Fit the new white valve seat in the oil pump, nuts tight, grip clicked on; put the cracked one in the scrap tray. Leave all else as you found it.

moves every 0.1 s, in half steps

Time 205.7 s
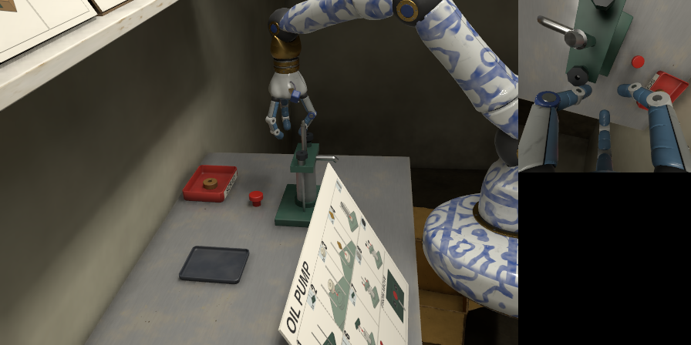C528 R510639557500600500407500537045t500470646i526515646m473515646e568557504

R533500491
R528500479
R517500468500500500500t500497501
R505500463t500496501
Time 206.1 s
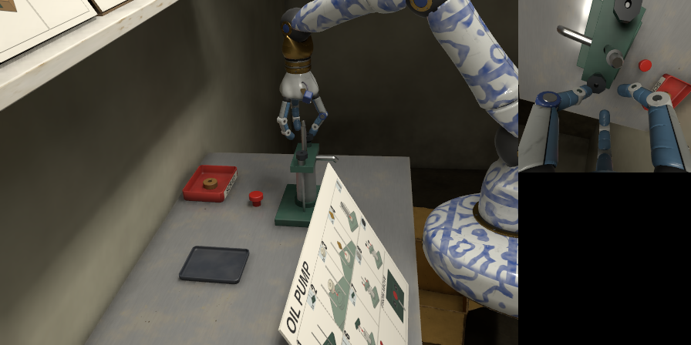C528 R516640554500600500407500536045t500470646i526515646m473515646e573552502

R488500463
R477500468
R468500481t500504499
R463500495
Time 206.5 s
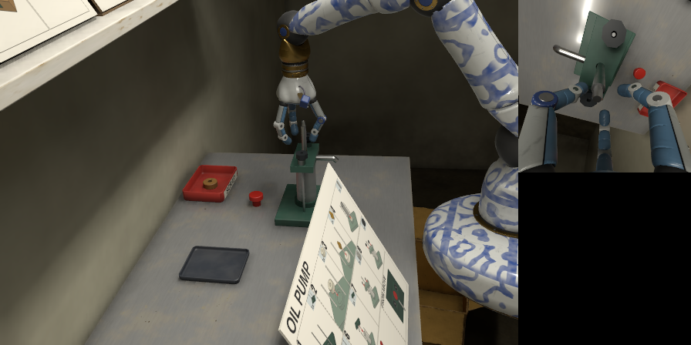C528 R513639548500600500407500536049t500464648i526515646m473515646e573552499

R463500510t500507499
R468500523t500508498
R481500532t500508498
R495500537t500504499
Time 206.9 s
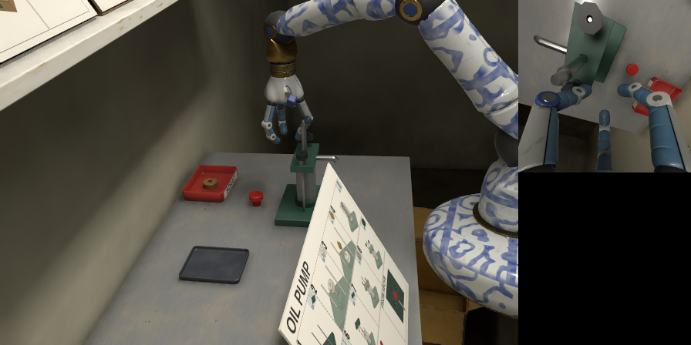C528 R507640552500600500407500537044t500471646i526515646m473515646e568557502

R509500531t500499500
R521500526t500497501
R530498515
R535500505
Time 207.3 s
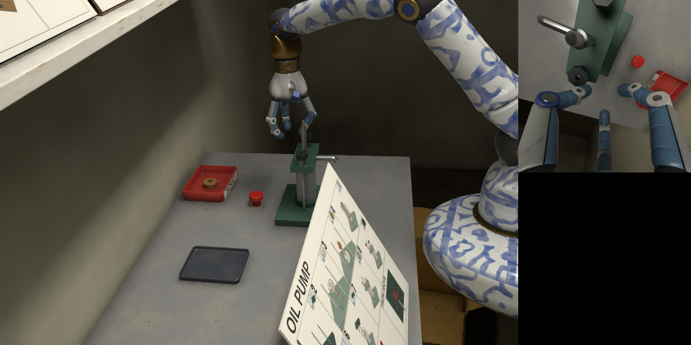C528 R510640557500600500407500537045t500470646i526515646m473515646e569556504

R531500491
R526500479
R517498468
R507498463t500496501
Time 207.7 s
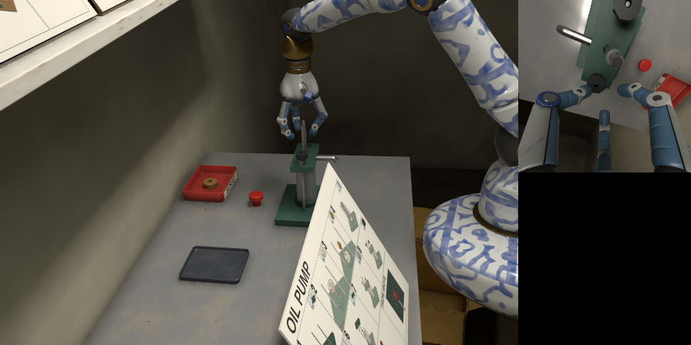C528 R516640554500600500407499536045t500470646i526515646m473515646e574552502

R488500463
R475500468
R466500481t500503499
R463500493t500505498
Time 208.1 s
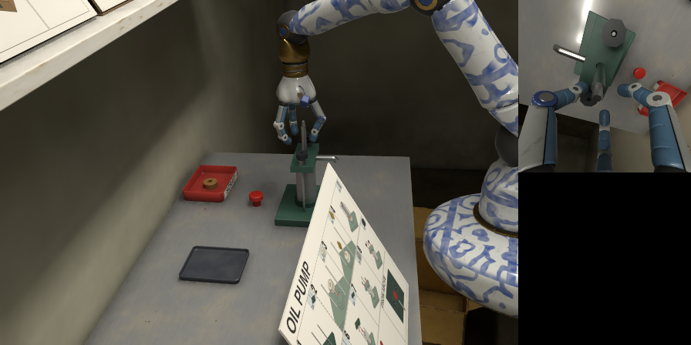C528 R513639548500600500407500536049t500463648i526515646m473515646e573552500

R465500509t500507498
R468500523t500508498
R481500532t500508498
R493500537t500505499
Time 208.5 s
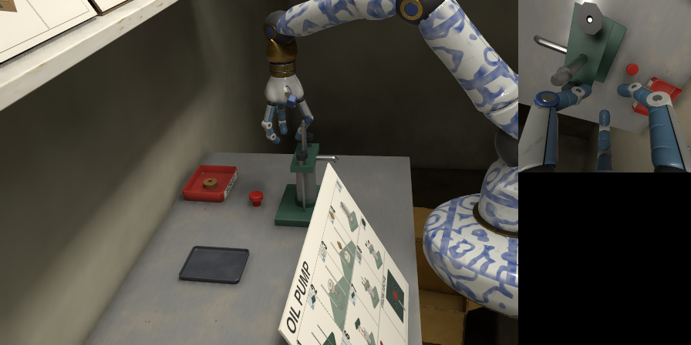C528 R507640552500600500407500537044t500471646i526515646m473515646e568556502

R509498531t500500501
R518500524t500498501
R530500515t500497501
R535500505e517486490
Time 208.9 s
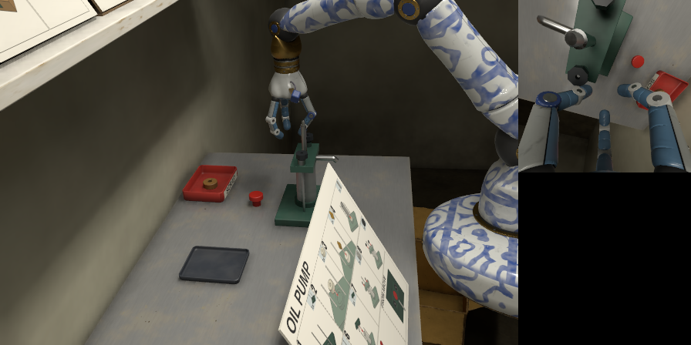C528 R510640557500600500407500536044t500470646i526515646m473515646e569556505

R533498491
R526498479
R517500470t500497500
R505500463t500497501
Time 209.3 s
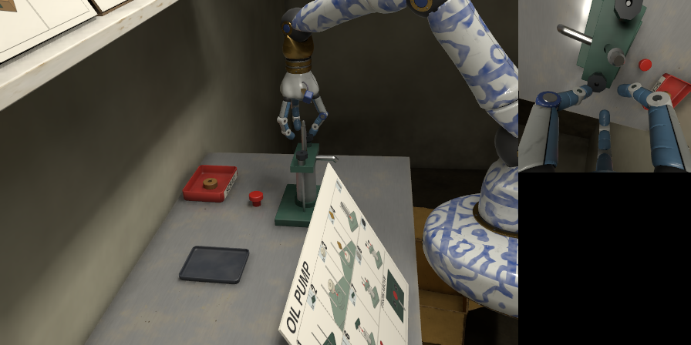C528 R516640555500600500407499536045t500470646i526515646m473515646e574553501

R488500461t500498501
R475500468
R466500483
R463500495t500505499
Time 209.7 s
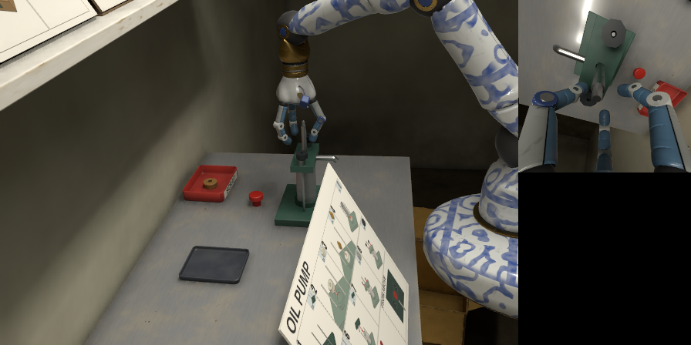C528 R513639548500600500407500536049t500463648i526515646m473515646e573553499

R465500509t500507498
R468500521t500508498
R481500532t500508498
R495500537
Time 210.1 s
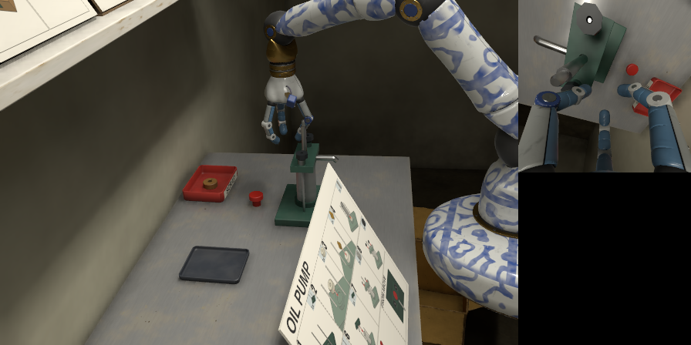C528 R507640552500600500407500537044t500471646i526515646m473515646e568557502

R509498533t500499500
R519500526
R528500515
R535500505
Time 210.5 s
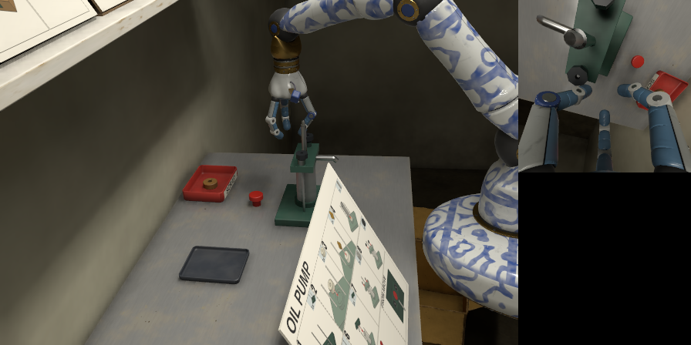C528 R510640557500600500407500537045t500470646i526515646m473515646e569557504

R533498491
R528498479
R517500468t500497501
R509500463t500497501
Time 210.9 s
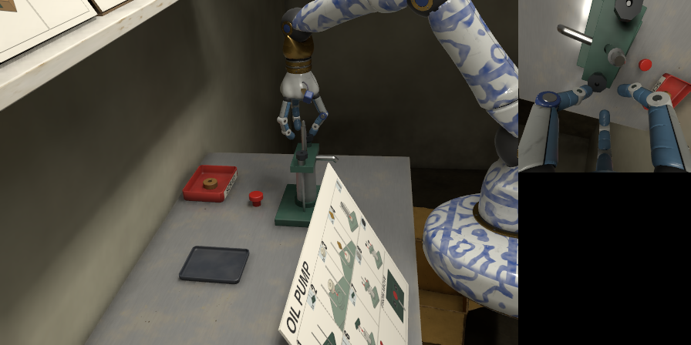C528 R516639555499600500407499536045t500470646i526515646m473515646e574552502

R511500465t500497501
R518500476
R517500490t500501500
hold
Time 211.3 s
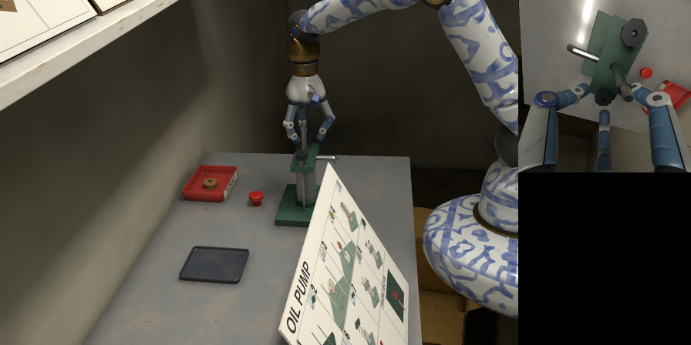C528 R519640549499600500407499536046t500467647i526515646m473515646e578550499

hold
hold
R486500505
R475502508
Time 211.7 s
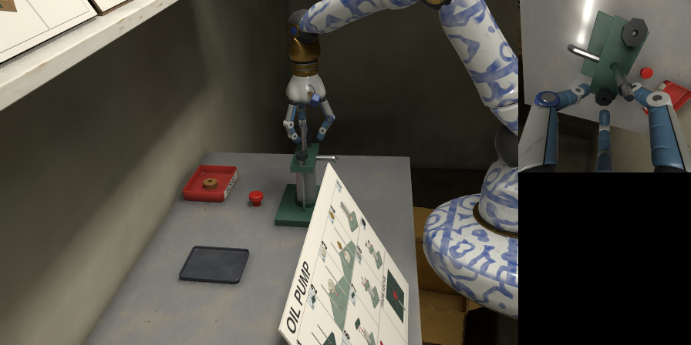C528 R519640550500600500407500536046t500468647i526515646m473515646e577550499

R470504497
R472502485
R468498485t500504499
R463500495t500506498
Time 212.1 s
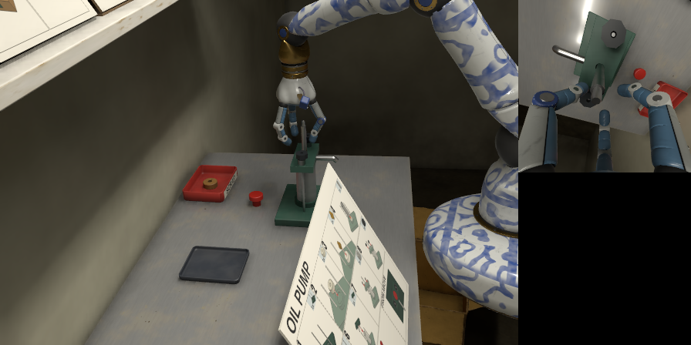C528 R513640548500600500407500536049t500464648i526515646m473515646e573553500

R465500511t500507498
R470500523t500507498
R483500532t500506499
R495500535t500502500
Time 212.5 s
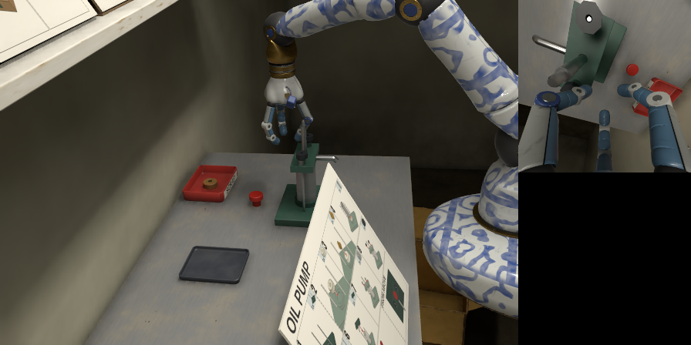C528 R506640552500600500407500537044t500471646i526515646m473515646e568557502

R509498533t500499500
R521500526t500497501
R530500515
R535498505
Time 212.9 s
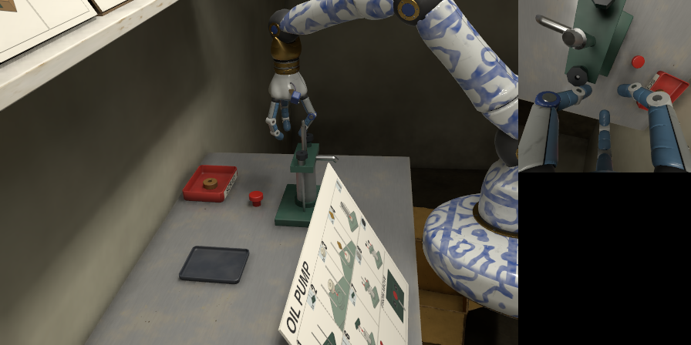C528 R510640557500600500407500536045t500470646i526515646m473515646e569556505

R533498491
R528500479
R517500468t500496500e514484477
R505500463t500496501
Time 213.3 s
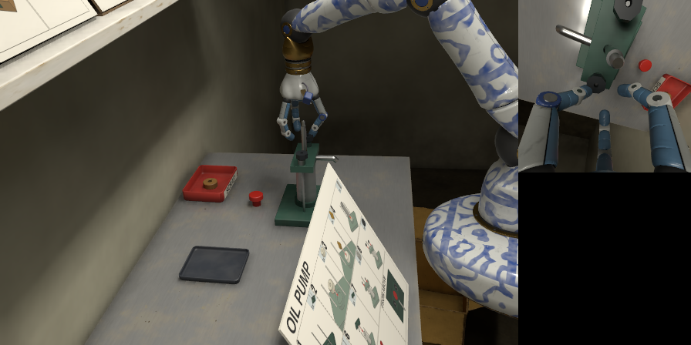C528 R516640554500600500407500536045t500470646i526515646m473515646e574553502

R488500463
R477500468
R468500481t500504499
R463500495t500505499
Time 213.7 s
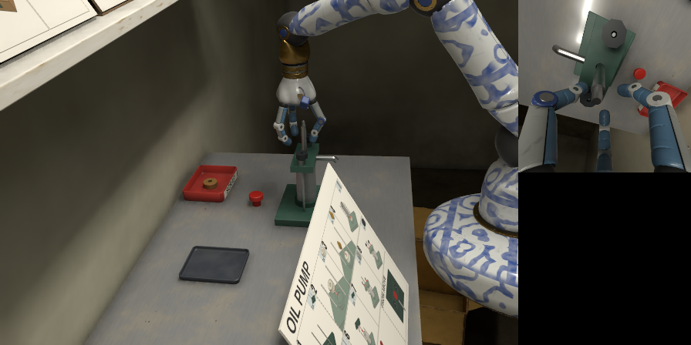C528 R513640548500600500407500536049t500464648i526515646m473515646e573552499

R463500510t500507498
R468500523t500508498
R481500532t500507498
R495500537
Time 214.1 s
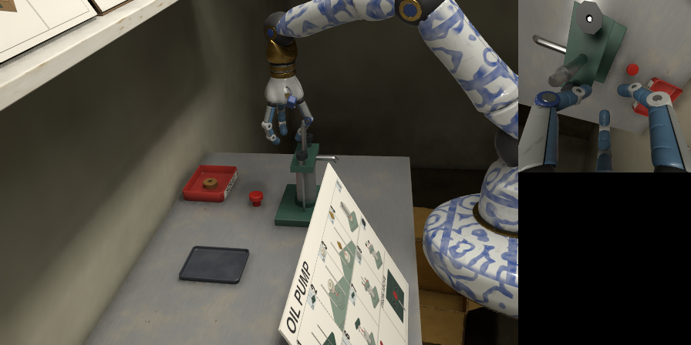C528 R507640552500600500407500537044t500471646i526515646m473515646e568557502

R509500531t500499500
R521500526t500498501
R530498515
R535498505
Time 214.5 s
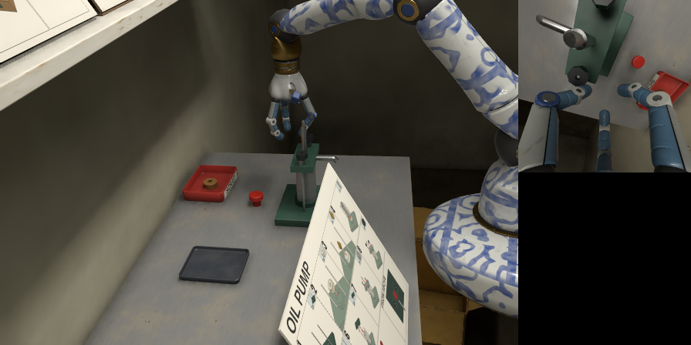C528 R510640557500600500407500537045t500470646i526515646m473515646e569556504

R531500491
R528500479t500498500
R517500468t500496501
R509500463t500496501
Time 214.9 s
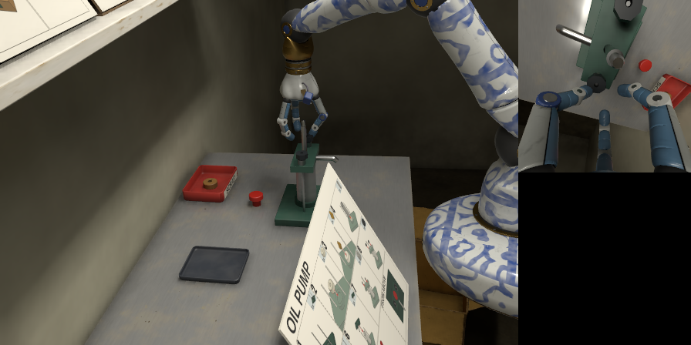C528 R516640554500600500407499536045t500470646i526515646m473515646e574552502

R513500467t500497501
R520500476
R517498490t500501500
hold
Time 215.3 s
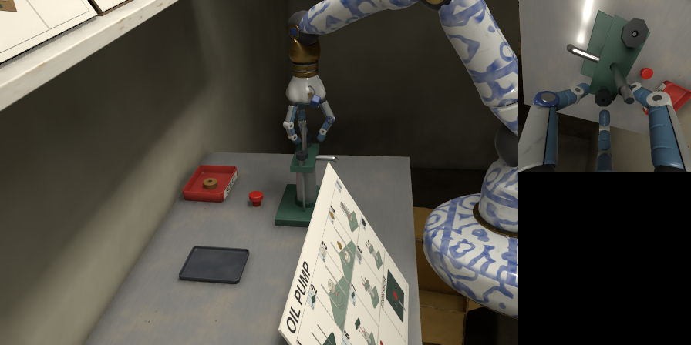C528 R519640549499600500407499536047t500467647i526515646m473515646e577550499

R500500500t500502499
hold
R500500498500498500500t500504499i498499500m502499500
R500502500500484500500t500502500
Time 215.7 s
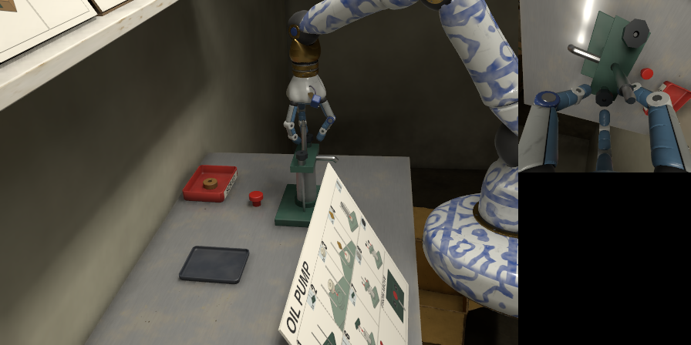C528 R519640549500600500406500535044t500470646i526515646m474515646e577550499

R500504500500470500500t500507498i490494497m510495497
R500504502500466500500t500503500i498499500m503499500
R500502500500470500500t500505499i493496498m507496498
R500500500500482500500t500499502i503502502m498501502
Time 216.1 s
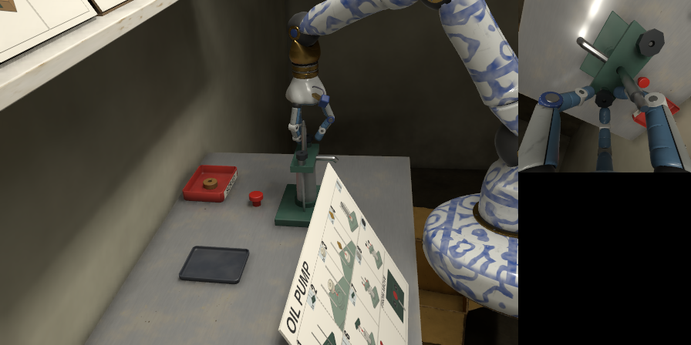C528 R519641549500600500401500513031t500475645i520511645m480512645e578550500

Rt500503500i495497499m505497499
Rt500498501i503502501m497502501
Rt500502500i499500501m500500501
Rt500504500i498499501m502499501
Rm502498501
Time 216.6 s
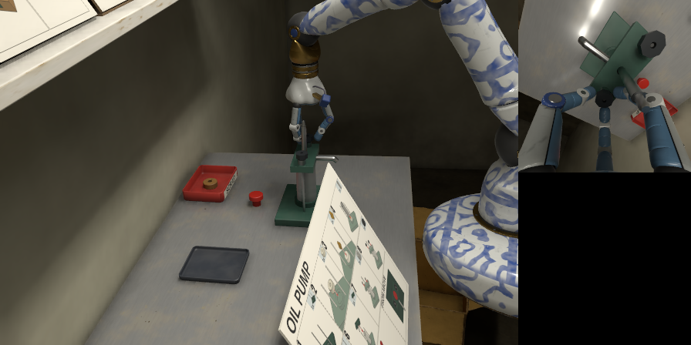C528 R519641549500600500401500512029t500478646i519511647m481512646e578550500

Rt500504500i496497500m504497500
Rt500499500i496498500m504497500
Rt500503499i496498498m504498498
Rt500508497i490494495m510494495
Rt500514494i484491491m516491491
R500500500500506500500t500514493i484490490m517491490
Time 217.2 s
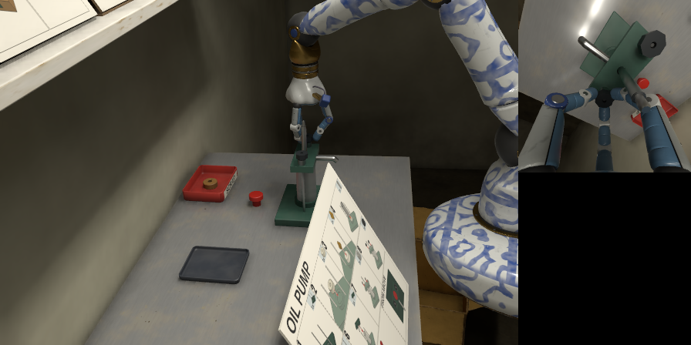C528 R519641549500600500401500512022t500480646i516509646m483509646e578550500

R500498500500534500500t500513494i484490490m517491490
R500498500500564500500m516491491
R500498500500580500500i483491490
R500498498500584500500t500515493i481490489m518490490e488506481
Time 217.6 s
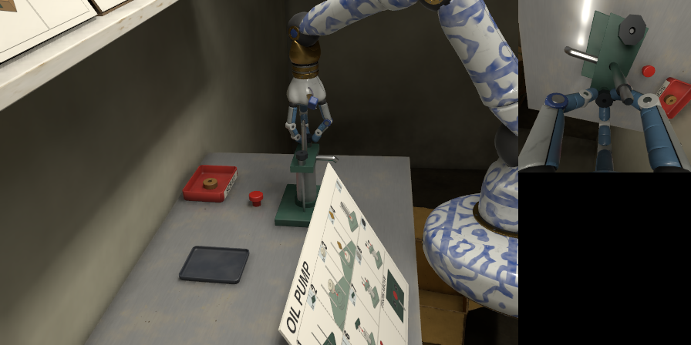C528 R519641549500600500413500549021t500481646i516509646m484509646e577550499

R500498498500584500500t500516492i479488487m520488488
R500498498500584500500t500517491i478488486m521488487
R500498500500582500500i479487486
R500498500498578500500
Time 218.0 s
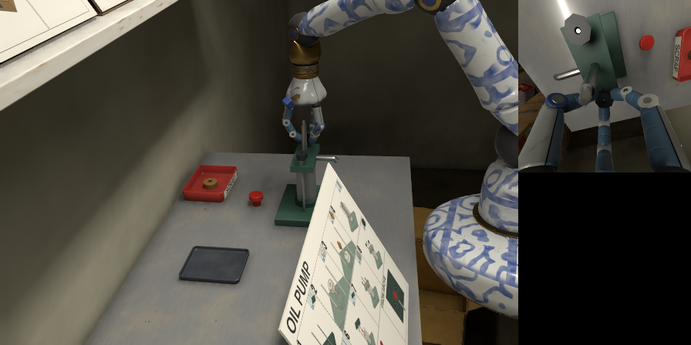C528 R520641549500600500457500590021t500481645i515509646m484509646e574551496

R500498500500550500500
hold
R498498498500502500500
hold
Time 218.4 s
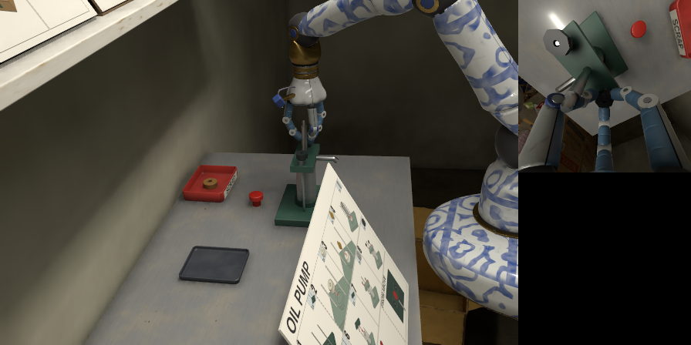C528 R520641549500600500478500597021t500481645i515509646m484509646e574551495

Rt500513494i484490490m517491490
Rt500504498i494496497m506497497
Rt500499500i501500500m499500500
R500498500t500499500i501500500m499500500
Rt500498500i502501500m499501500
Rt500498500i502501500m499501500
Rt500497500i503501500m498501500
Rt500498500
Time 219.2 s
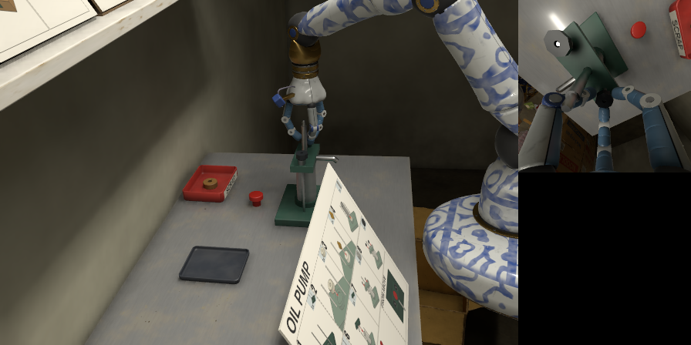C528 R519641549500600500478500597028t500477646i518511646m481511646e574551495

Rt500499500i502501500m498501500
R500500500t500499500i502502500m498502500
R500500500500492500500i502502500
R500500500500456500500t500498500i502501500
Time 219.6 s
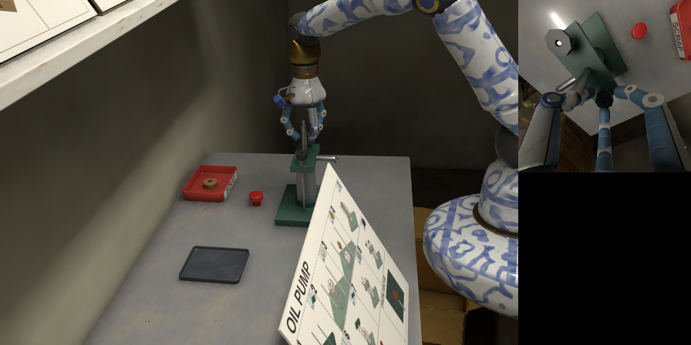C528 R519641549500600500472500596033t500476646i521513646m478512646e574551495

R500498500500414500500m499501500
R500498500500392500500t500499500
R500500500502390500500t500499500
R500500500502388500500t500500501
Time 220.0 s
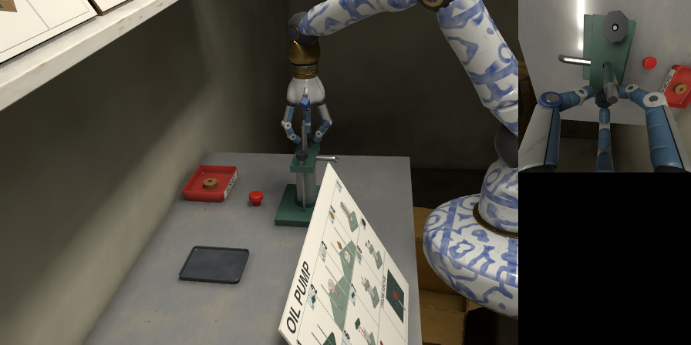C528 R519641549500600500413500550036t500474646i522513646m478513646e576550498

R500498500500396500500
R500498502500434500500
R500500500500474500500
hold
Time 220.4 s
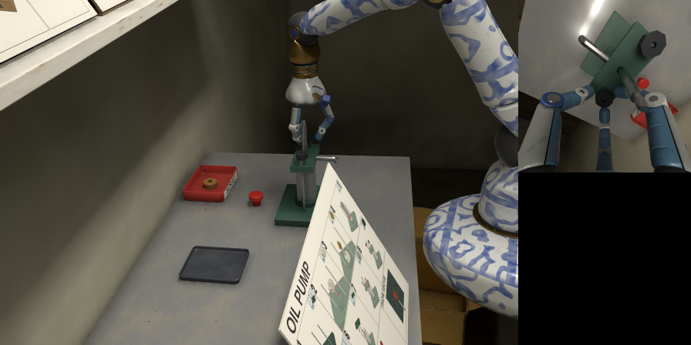C528 R519641549500600500401500512035t500474647i522513646m478513646e578550500

Rt500503500i498499500m502499500
Rt500505500i497498500m504498500
Rt500505500
Rt500505500i497498500m504498500
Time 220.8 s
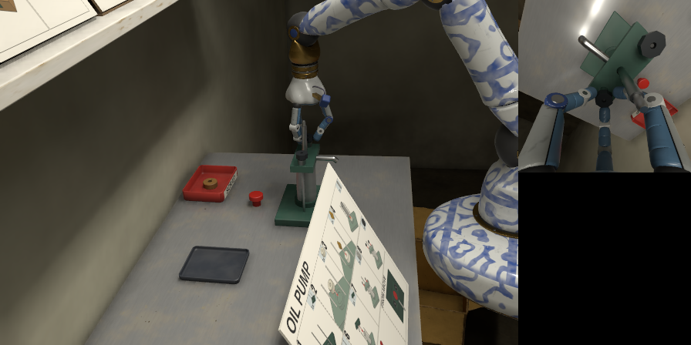C528 R519641549500600500401500512028t500479647i520511646m481511646e578550500

Rt500505500i496498500m504497500
Rt500500499m504497500
Ri496498500
Rt500506498i495497498m505497498
Rt500515494i487493493m514492492
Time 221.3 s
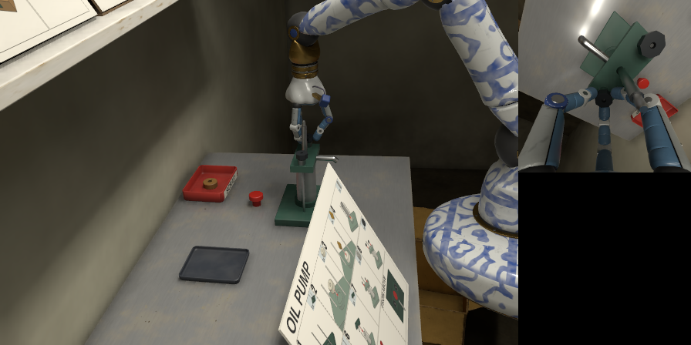C528 R519641549500600500401500512023t500480647i517509647m483509647e578550500

Rt500521491i479488487m522488486
R500500500500506500500t500521490i478487486m523487485
R500500500500534500500
R500500500500564500500i478488486m522486485e489502487
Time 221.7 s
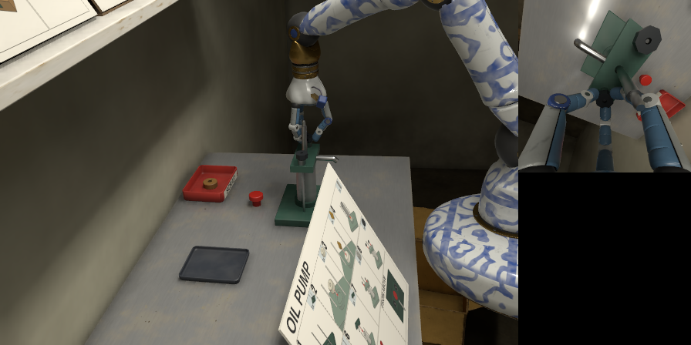C528 R520641549500600500404500528021t500482646i517508646m485510646e578550500

R498500500500580500500
R498498500500584500500m521485485
R500498500500584500500
R500500500500584500500
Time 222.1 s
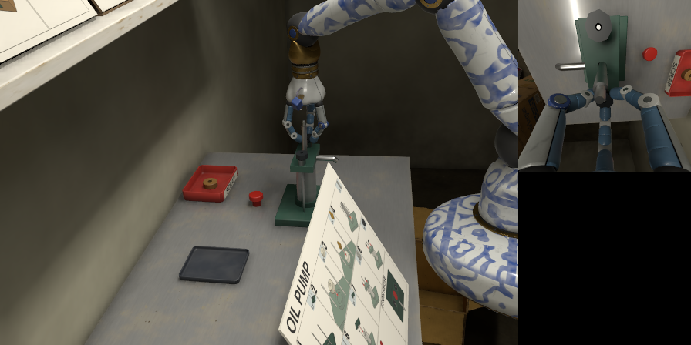C528 R519641549501600500437500578020t500482646i516508646m485510646e575551497

R500500500500584502500
R500498500500578502500
R500498500500550500500
Ri477490486m521484485
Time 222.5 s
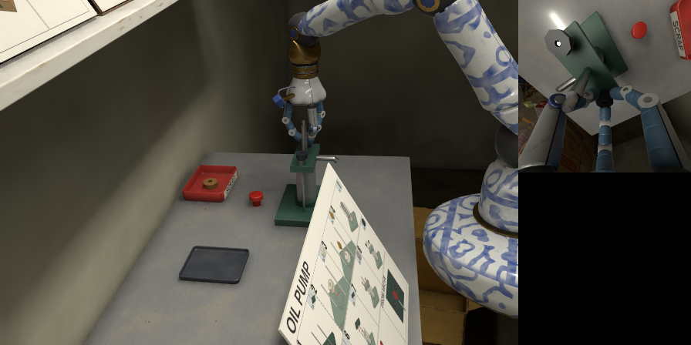C528 R519641549500600500477500597020t500482646i516508646m485510646e574551495

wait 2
Rt500510496i488494494m512492494
Rt500499500i500499500m501500500
Ri501500500m500501500
Rt500499500i502500500m499501500
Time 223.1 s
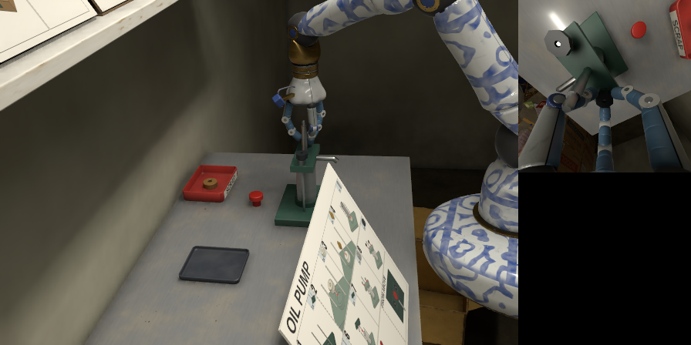C528 R519641549500600500477500597025t500480647i518510646m482511647e574551495

R500500500t500499499m499501499
Rt500498499i502501499m498501499
Rt500494500i504503500m495502500
Ri504503500
Ri503502501
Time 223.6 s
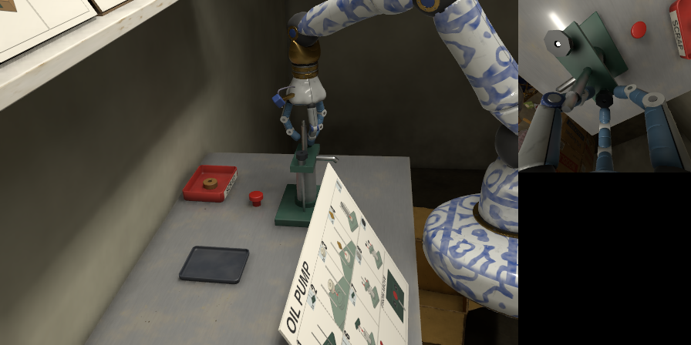C528 R519641549500600500477500597034t500475647i522512646m478513646e574551495

hold
R500500500500476500500
R500500500500434500500
R500500502500402500500
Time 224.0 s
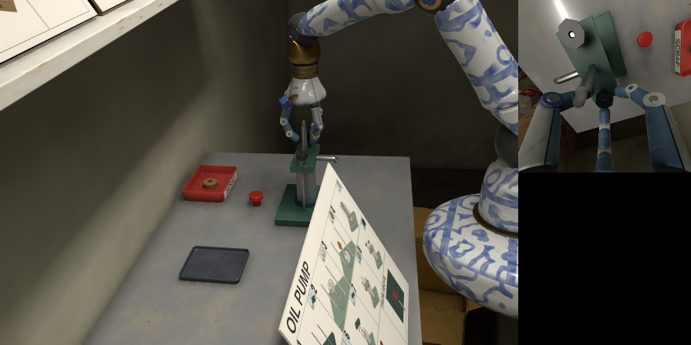C528 R519641549500600500448500586036t500474647i523513647m478513646e575551496

R500498502500390500500e509496513
R500498500500388500500
R500500498500388500500
R502500502500412500500
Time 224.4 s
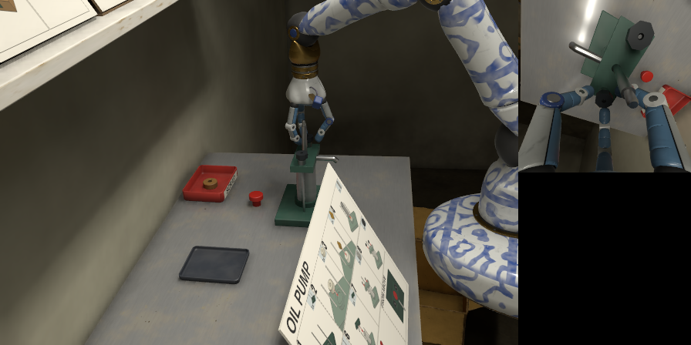C528 R519641549500600500403500523036t500474647i523513647m477513646e577550499

R500500502500456500500
R500500500
hold
Rt500505500i495498500m504497500
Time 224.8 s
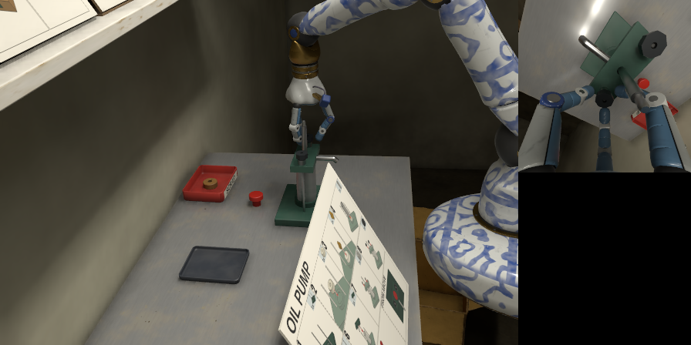C528 R519641549500600500401500512036t500474647i523513647m478513646e578550500

hold
Rt500505500i495498500
Rt500505500i495497500m504498500
Rt500505500m504498500
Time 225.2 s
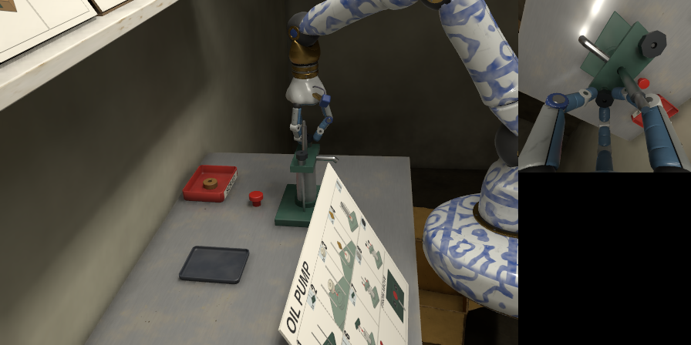C528 R519641549500600500401500512025t500480647i517510647m482510647e578550500

Rt500501500i499499500m501500500
Rt500508496i491494495m509495495
Rt500515492i482489489m518490489
R500500500500518500500t500519490i477486485m523487486
R500498500500550500500i477487485
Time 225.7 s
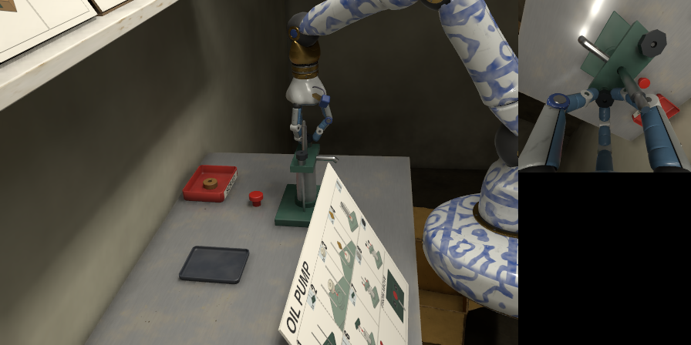C528 R520641549500600500401500517021t500482646i516509646m484509646e577550500

R500498498500574500500
R500498498500584500500
R498498498500584500500
R498498500500584500500
